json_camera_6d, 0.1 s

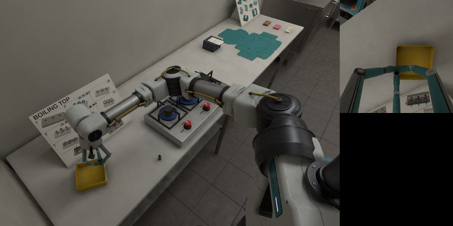R -307 212 925, -1 67 74, -98 -15 12, 11, tips 0 -11 199, 10 6 199, -11 7 199. Base. Camera 946, 1 -68 -73
{"arm": {"position": [-0.307, 0.212, 0.925], "rotation": [-0.196, 0.726, -0.659, -0.981, -0.153, 0.123], "gripper": 0.011, "thumb": [0.000, -0.011, 0.199], "index": [0.010, 0.006, 0.199], "middle": [-0.011, 0.007, 0.199]}, "base": [0.000, 0.000, 0.000]}

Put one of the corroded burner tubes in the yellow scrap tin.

{"arm": {"position": [-0.307, 0.212, 0.926], "rotation": [-0.195, 0.725, -0.661, -0.981, -0.153, 0.122], "gripper": 0.000, "thumb": [0.000, -0.006, 0.198], "index": [0.001, 0.002, 0.196], "middle": [-0.003, 0.003, 0.196]}, "base": [-0.003, 0.010, 0.014]}
